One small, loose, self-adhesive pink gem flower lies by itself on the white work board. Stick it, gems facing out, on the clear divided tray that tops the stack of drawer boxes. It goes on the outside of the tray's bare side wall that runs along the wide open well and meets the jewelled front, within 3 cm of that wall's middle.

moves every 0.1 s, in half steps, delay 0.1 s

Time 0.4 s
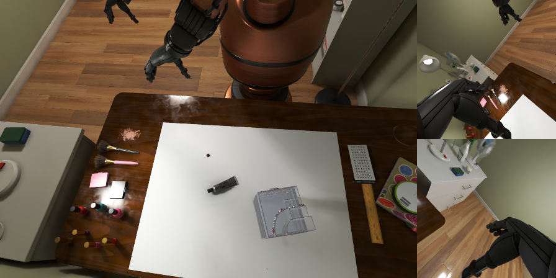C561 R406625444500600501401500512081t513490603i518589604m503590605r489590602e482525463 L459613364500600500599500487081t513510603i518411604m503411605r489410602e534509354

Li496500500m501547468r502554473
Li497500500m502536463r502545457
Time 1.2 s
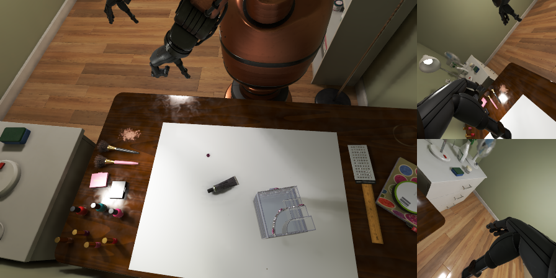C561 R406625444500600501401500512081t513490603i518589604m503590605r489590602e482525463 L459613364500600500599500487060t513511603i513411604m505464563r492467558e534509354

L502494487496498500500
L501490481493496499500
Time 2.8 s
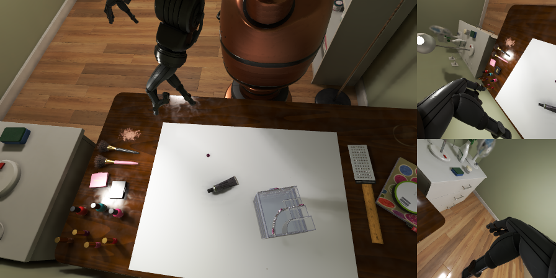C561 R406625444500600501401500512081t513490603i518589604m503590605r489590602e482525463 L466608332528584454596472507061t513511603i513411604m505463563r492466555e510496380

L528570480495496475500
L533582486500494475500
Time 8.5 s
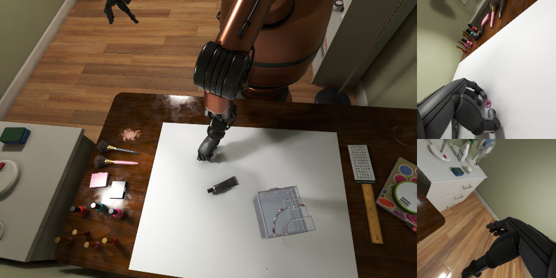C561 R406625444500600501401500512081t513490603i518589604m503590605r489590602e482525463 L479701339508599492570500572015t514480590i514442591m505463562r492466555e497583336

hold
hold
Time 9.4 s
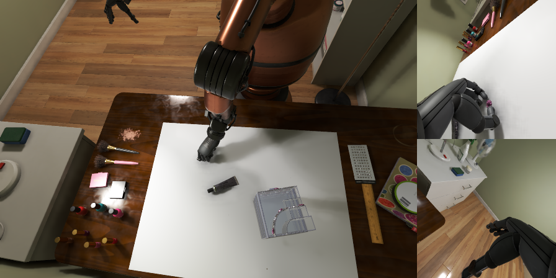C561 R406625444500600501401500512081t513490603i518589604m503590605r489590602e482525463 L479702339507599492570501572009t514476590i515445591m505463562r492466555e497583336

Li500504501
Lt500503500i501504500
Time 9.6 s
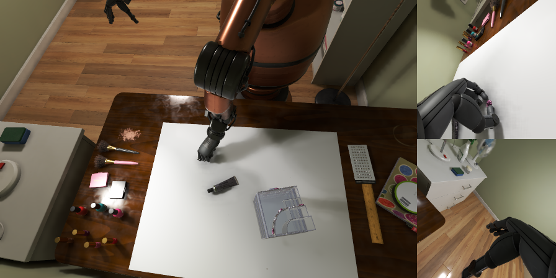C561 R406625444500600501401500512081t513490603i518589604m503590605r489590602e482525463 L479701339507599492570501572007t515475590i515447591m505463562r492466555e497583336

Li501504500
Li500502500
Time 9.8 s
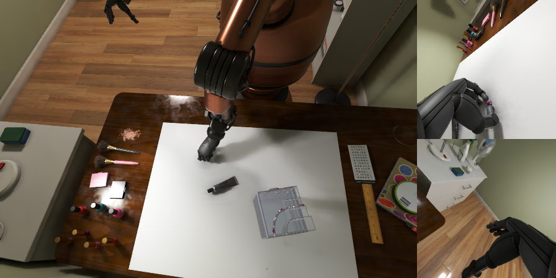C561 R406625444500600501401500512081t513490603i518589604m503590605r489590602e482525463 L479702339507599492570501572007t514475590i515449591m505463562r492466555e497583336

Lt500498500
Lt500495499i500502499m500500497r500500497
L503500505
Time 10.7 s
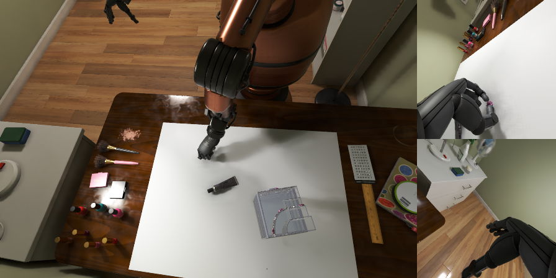C561 R406625444500600501401500512081t513490603i518589604m503590605r489590602e482525463 L479699339508599492570500572004t514474590i515450591m505463557r492466551e498581336

L500482500
L500488500
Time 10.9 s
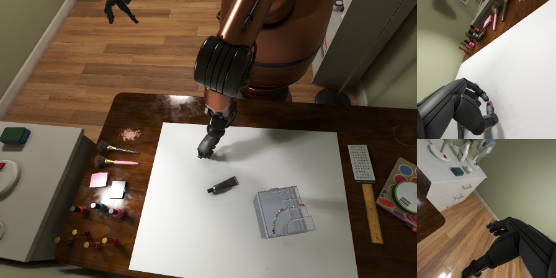C561 R406625444500600501401500512081t513490603i518589604m503590605r489590602e482525463 L479697339508599492570500572004t514474590i515450591m505463556r492465550e498579335

hold
hold
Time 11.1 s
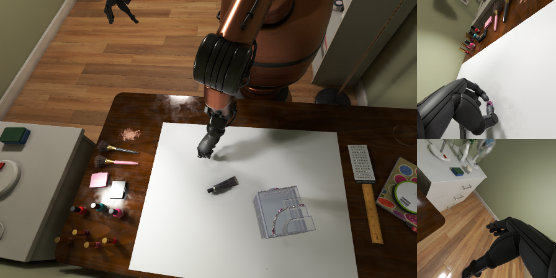C561 R406625444500600501401500512081t513490603i518589604m503590605r489590602e482525463 L479696339508599492570500572004t514474590i515450591m505463556r492465550e498578335

L497474499497494490500
L499448498494488481500
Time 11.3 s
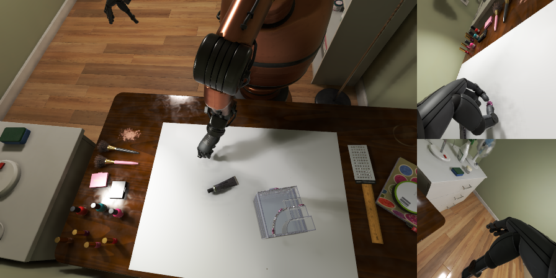C561 R406625444500600501401500512081t513490603i518589604m503590605r489590602e482525463 L479695339509599492569499572004t514474590i515450591m505463556r492465550e498578335

L501438495491484475500
L508440486489484472500t501497499i501503499
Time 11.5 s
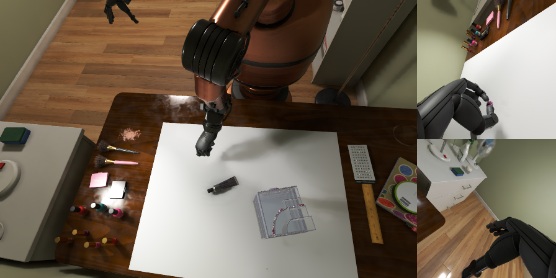C561 R406625444500600501401500512081t513490603i518589604m503590605r489590602e482525463 L479689339517598490565496576004t514474590i515450591m505463556r492465550e494571337

L514444476488484470500e467440523
L519452469488482467500t501496499i501504499m500499499
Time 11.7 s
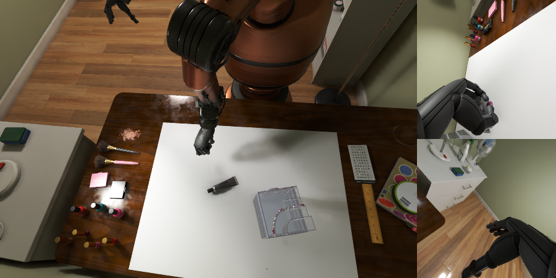C561 R406625444500600501401500512081t513490603i518589604m503590605r489590602e482525463 L481682337528595487560493580004t515474590i515450591m505463556r492465550e489564340

L525460463488482467500r500499499
L526466457488482470500
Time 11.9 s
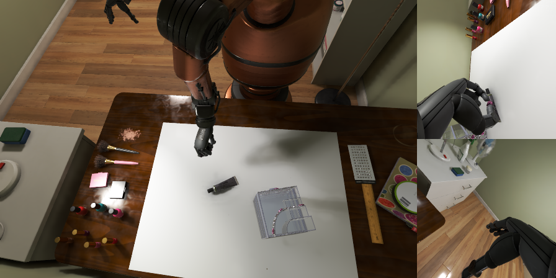C561 R406625444500600501401500512081t513490603i518589604m503590605r489590602e482525463 L483677333541590485553490584004t515474590i516451591m505463556r492465550e486559342

L531472453488482470500i500504498m500500499
L531478450488482470500
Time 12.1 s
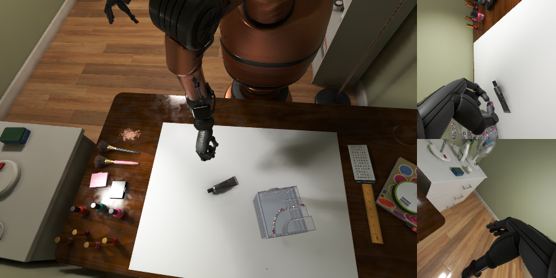C561 R406625444500600501401500512081t513490603i518589604m503590605r489590602e482525463 L487674328551584484546488588005t515474590i516451592m505462555r492464549e484556344

L532482452488482470500e491506505
L534484451489482469500e497514499
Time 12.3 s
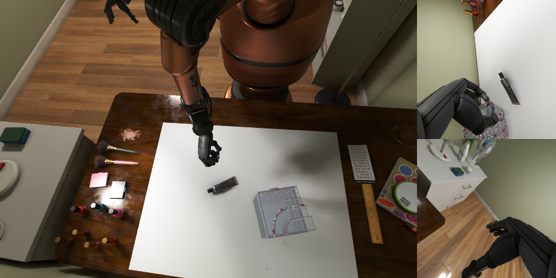C561 R406625444500600501401500512081t513490603i518589604m503590605r489590602e482525463 L491671322562577484539488591005t515474590i515451591m505463555r492464549e482555346

L533484449489484469500
L533484449488484470500
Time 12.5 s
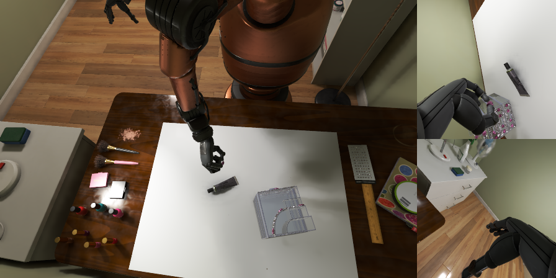C561 R406626444500600501401500512081t513490603i518589604m503590605r489590602e482525463 L494669317571569486531487594004t515474590i515451591m505463554r492464549e482556346

L533484449488482470500
L533486449488482470500
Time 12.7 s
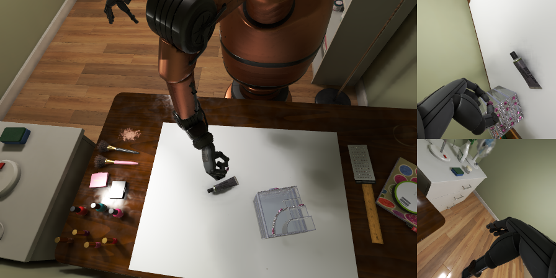C561 R406625444500600501401500512081t513490603i518589604m503590605r489590602e482525463 L498667311579560487524489596004t515474590i515451591m505463554r492464549e481559346

L535488448488484470500
L537492447488484470500
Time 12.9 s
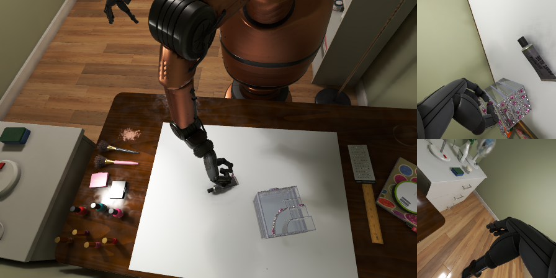C561 R406625444500600501401500512081t513490603i518589604m503590605r489590602e482525463 L502666305586550490516491598004t515474590i515451591m505463554r492464549e481562345

L537496447488484470500
L535502448489484472500
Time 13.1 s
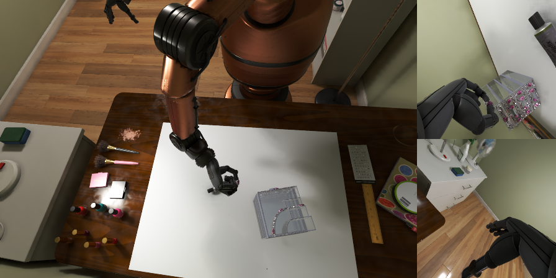C561 R406625444500600501401500512081t513490603i518589604m503590605r489590602e482525463 L506665299592539494509494599004t515474590i515451591m505463554r492464549e481568345

L533506453492488477500
L528510461494492485500
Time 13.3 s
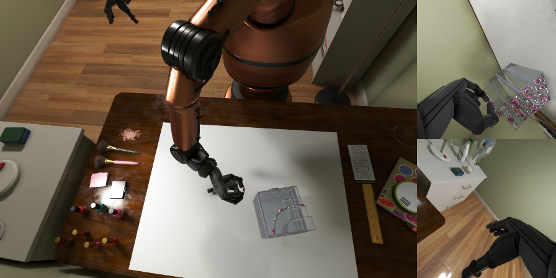C561 R406625444500600501401500512081t513490603i518589604m503590605r489590602e482525463 L510665294596529498502498600005t515474590i515451591m505463554r492464549e483576344

L517508477496496493500
hold
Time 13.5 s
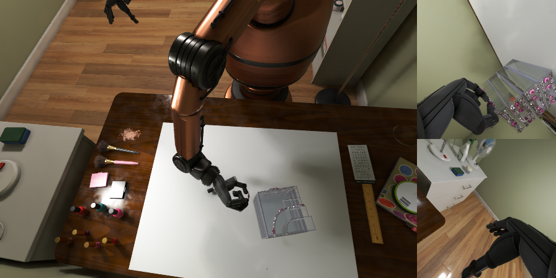C561 R406625444500600501401500512081t513490603i518589604m503590605r489590602e482525463 L513666290597525501499499600005t515474590i515451591m505463554r492464549e485582344

hold
hold
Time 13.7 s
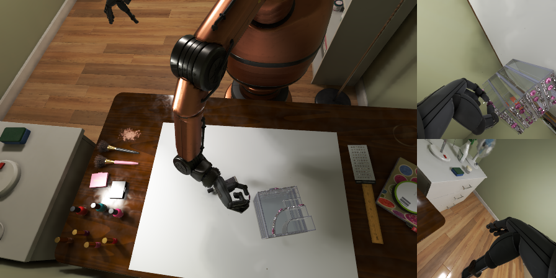C561 R406625444500600501401500512081t513490603i518589604m503590605r489590602e482525463 L513666290597524501499500600005t515474590i515451591m505463554r492464549e485583343

L504502484500494500500
L510508469500488500500
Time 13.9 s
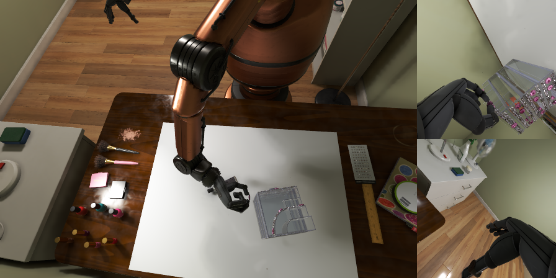C561 R406625444500600501401500512081t513490603i518589604m503590605r489590602e482525463 L513666289597524501499500600005t515474590i515451591m505463554r492464549e485583343

L513510463500484500500
L516510463500484500500
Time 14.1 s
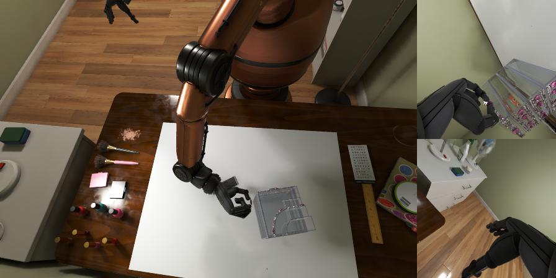C561 R406625444500600501401500512081t513490603i518589604m503590605r489590602e482525463 L514667285597524506493500600005t515474590i515451591m505463554r492464549e488587343

L519508477500488500500
L520506491500494500500
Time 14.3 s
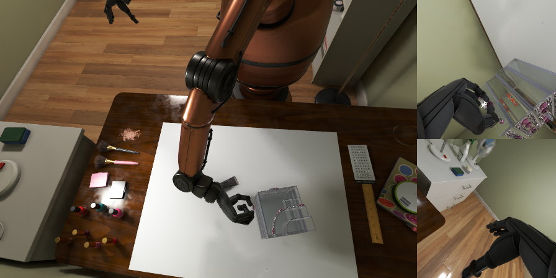C561 R406625444500600501401500512081t513490603i518589604m503590605r489590602e482525463 L516668282596524512487500599005t515474590i515451591m505463554r492464549e491594343

R501498502 L520502498
L517500502
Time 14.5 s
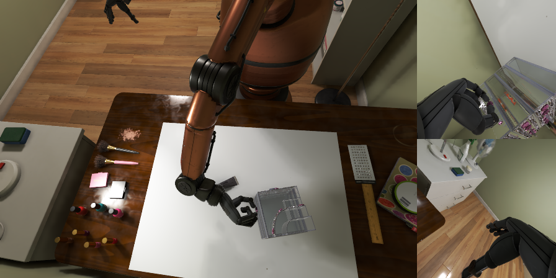C561 R406625444500600501401500512081t513490603i518589604m503590605r489590602e482525463 L518669281596524514486500599005t515474590i515451591m505463554r492464549e493596343

L517498502
L518498503
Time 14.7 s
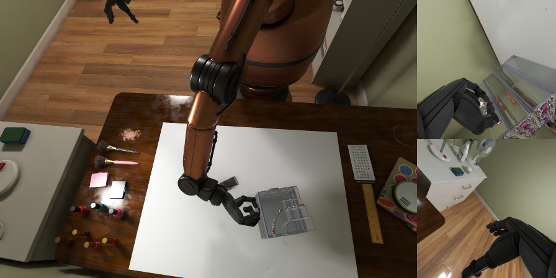C561 R406625444500600501401500512081t513490603i518589604m503590605r489590602e482524463 L520669281596524514486500599005t515474590i515451591m505463554r492464549e494595342

L515500503
L513500502
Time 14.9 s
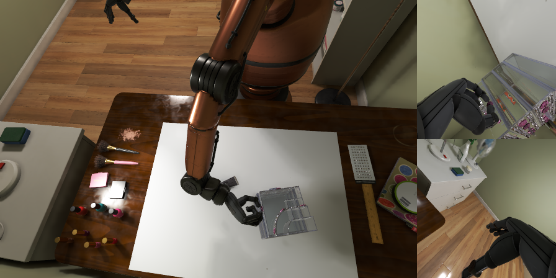C561 R406625444500600501401500512081t513490603i518589604m503590605r489590602e482524463 L522669282596524514486500599005t515474590i515451591m505463554r492464549e494594341

hold
L503498501
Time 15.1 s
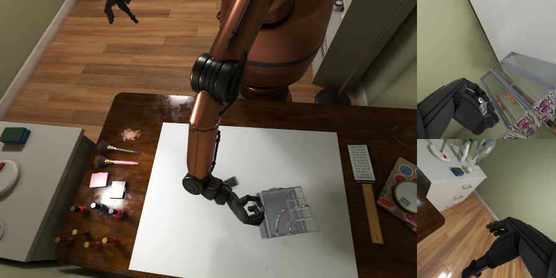C561 R406625444500600501401500512081t513490603i518589604m503590605r489590602e482525463 L523669282596524514486500599005t515474590i515451591m505463554r492464549e494593341

hold
hold
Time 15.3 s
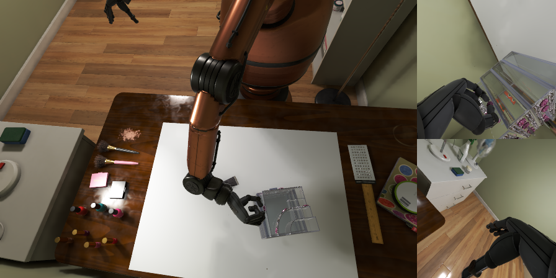C561 R406625444500600501401500512081t513490603i518589604m503590605r489590602e482525463 L523669282596524514486500599005t515474590i515451591m505463554r492464549e494593341

L500500500497500511500
L500500500497500523500
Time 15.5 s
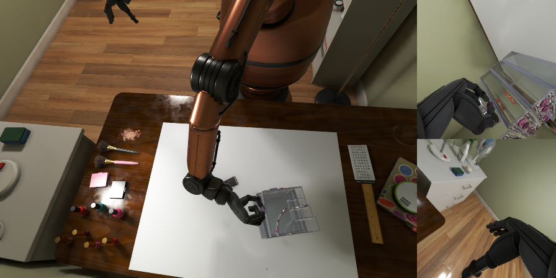C561 R406625444500600501401500512081t513490603i518589604m503590605r489590602e482525463 L523669282596525514486500599005t515474590i515451591m505463554r492464549e494593341

L501498502497500527500
L501498502495500528500
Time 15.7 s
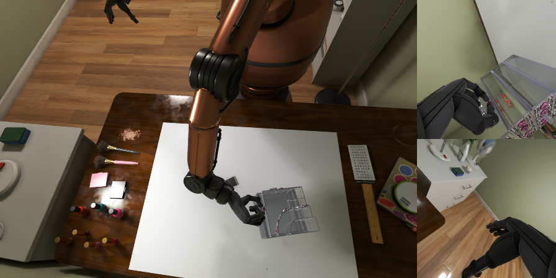C561 R406625444500600501401500512081t513490603i518589604m503590605r489590602e482525463 L523669282593535513486500599005t515474590i515451591m505463554r492464549e494588339

L500500500495500528500
L500500500496500525500t500497499
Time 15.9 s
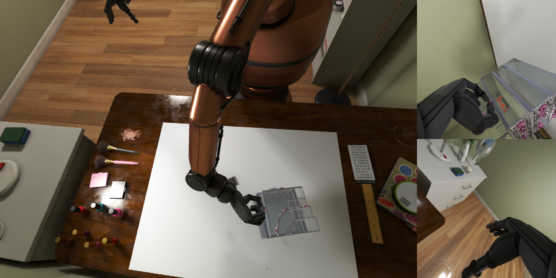C561 R406625444500600501401500512081t513490603i518589604m503590605r489590602e482525463 L523669282589545513486500599005t515474590i515451591m505463554r492464549e495582337

L501500502499498514500t500499500i500501500
Lt500501500i500499500
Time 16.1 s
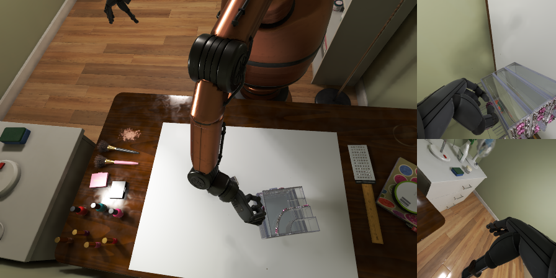C561 R406625445500600501401500512081t513490603i518589604m503590605r489590602e482525463 L523670282584552512486500599005t515474591i515451591m505463554r492464549e496577336

L500500500501500502500t500503500i499496500
Lt500506500i499494500
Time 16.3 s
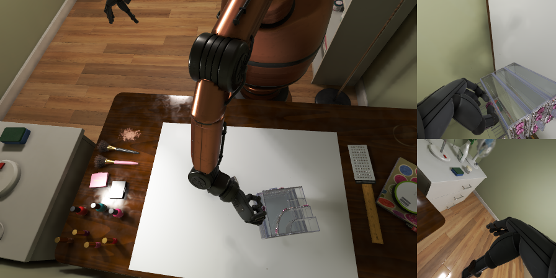C561 R406625444500600501401500512081t513490603i518589604m503590605r489590602e482525463 L523670282584553513485500599005t515474591i515450591m505463554r492464549e496577336

Lt499510500i498487500m500501504r500501503
Lm500500505r500501504
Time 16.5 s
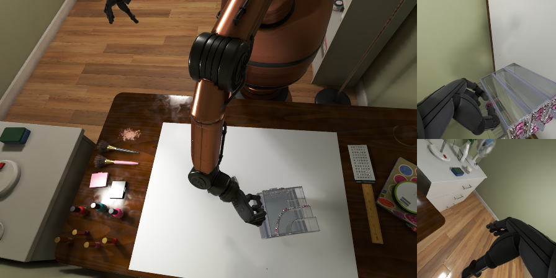C561 R406625444500600501401500512081t513490603i518589604m503590605r489590602e482525463 L523670282584553513485499599011t515478591i515446592m505463554r492464549e496576336

Lm500500505r500502505
Lm500500504r500501504
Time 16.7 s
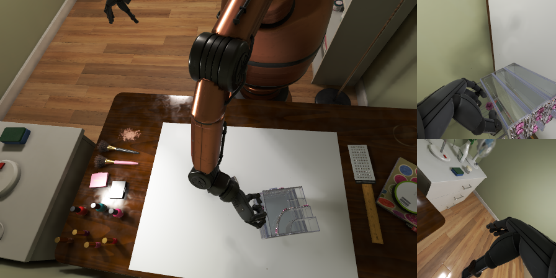C561 R406625444500600501401500512081t513490603i518589604m503590605r489590602e482525463 L523670282584553513485499599020t514484591i514438592m505463558r492465552e496576336

Lm500500503
L500498500
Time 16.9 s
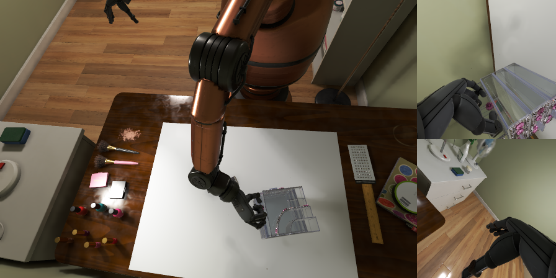C561 R406625444500600501401500512081t513490603i518589604m503590605r489590602e482525463 L523670282584553513485499599022t514485591i513437592m505463561r492466554e496576336

L493492499497506502500r500500501
L487486501497514506500m500500501
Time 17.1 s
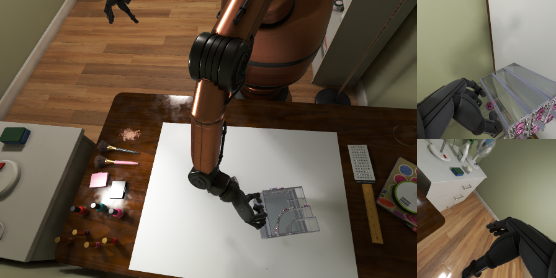C561 R406625444500600501401500512081t513490603i518589604m503590605r489590602e482525463 L523670282584553512486500599022t514485591i513437592m505463562r492466555e496576336

L490486503496522509500
L493488504495530512500
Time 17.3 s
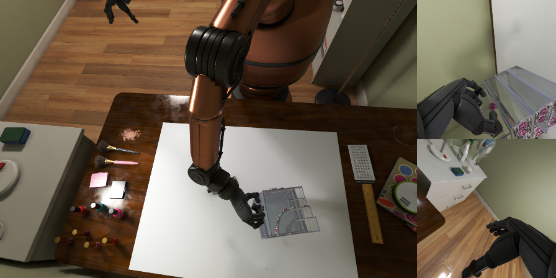C561 R406625444500600501401500512081t513490603i518589604m503590605r489590602e482525463 L521668282583556506493501600022t514485591i513437592m505463562r492466555e495573336

L498490504496534514500
L498490504498536513500
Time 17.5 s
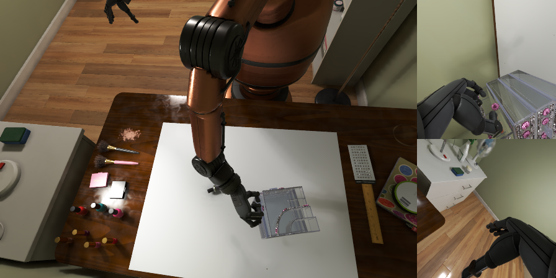C561 R406625444500600501401500512081t513490603i518589604m503590605r489590602e482525463 L520667282580560494505503600022t514485591i513437592m505463562r492466555e494568337

L499490505497536511500
L499492505497536511500e510476497
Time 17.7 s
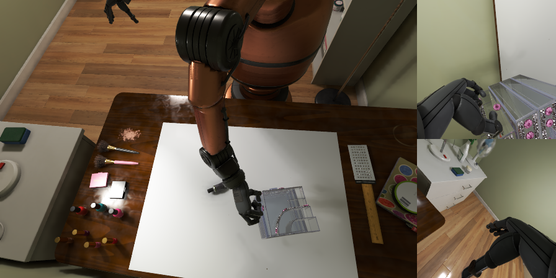C561 R406625444500600501401500512081t513490603i518589604m503590605r489590602e482525463 L520666282576563483519504598022t514485591i513437592m505463562r492466555e493564337

L499492503500536512500e523474492
L499490503501538511500t500496500i500504500
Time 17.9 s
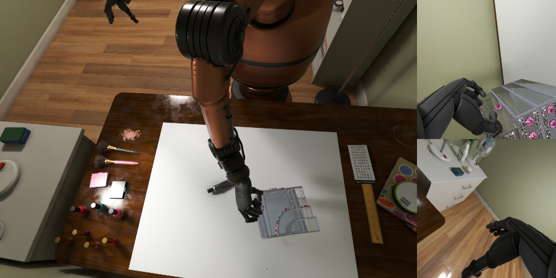C561 R406625444500600501401500512081t513490603i518589604m503590605r489590602e482524463 L520665282570566473532506595022t514485591i513437592m505463562r492466555e494561337

L499488503502538508500t500497499i501503499m500500499r500500499
L499490503504536507500t500495499i501504499m500500497r500500497
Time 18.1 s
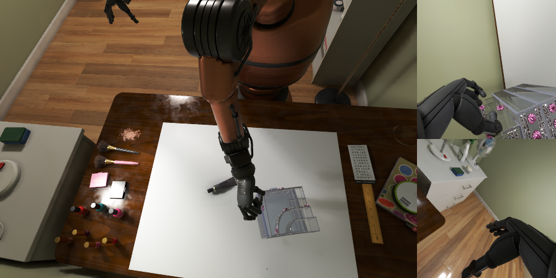C561 R406625444500600501401500512081t513490603i518589604m503590605r489590602e482525463 L519664282563569464545506589020t514483591i514438592m505463562r492466555e497558336

L501490502507536508500t500496499i500503499
L502490499508538507500t500499501i500501501m500500501r500500501
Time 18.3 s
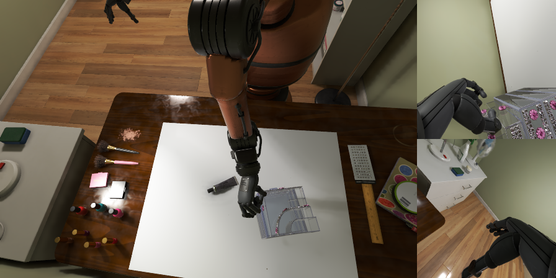C561 R406625444500600501401500512081t513490603i518589604m503590605r489590602e482525464 L519663282556571457556506582016t514481590i514440591m505463561r492466554e500556335

L503490501510536506500t500501500i500501500m500500502r500500502
L503488501513536506500t500502501i500499501
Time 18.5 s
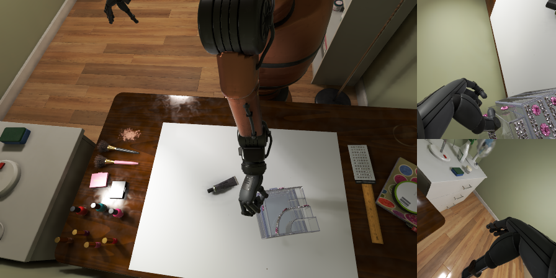C561 R406625444500600501401500512081t513490603i518589604m503590605r489590602e482525464 L519662282548574452567505574015t514480590i514441591m505463561r492466554e504554334

L504490500516536507500t500501500r500500501
L506492499517534506500
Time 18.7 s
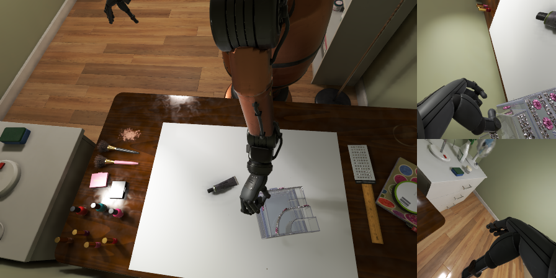C561 R406625444500600501401500512081t513490603i518589604m503590605r489590602e482525463 L519661282539577450577503564016t514481590i514441591m505463562r492466555e508551333

L508496498519532505500t500499500
L511500499520532507500
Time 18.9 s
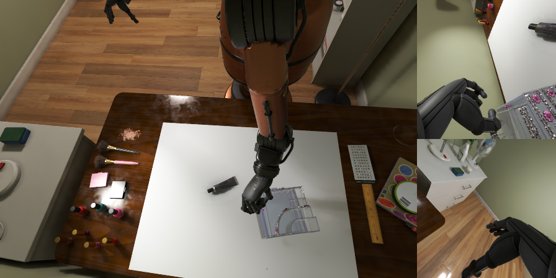C561 R406625444500600501401500512081t513490603i518589604m503590605r489590602e482525463 L519661282531581451584500554016t514481590i514441592m505463562r492466555e513549332

L510502501520532507500
L509502500523530508500
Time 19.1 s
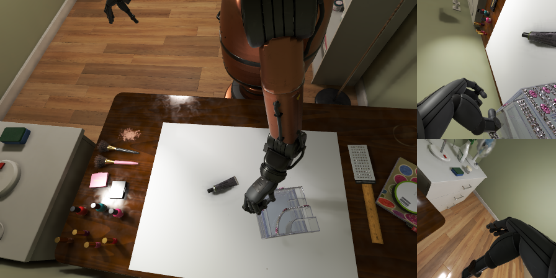C561 R406625444500600501401500512081t513490603i518589604m503590605r489590602e482525463 L520661282524586454590499544016t514480590i514441592m505463562r492466555e518548331

L509504500525530507500
L509504500526530508500
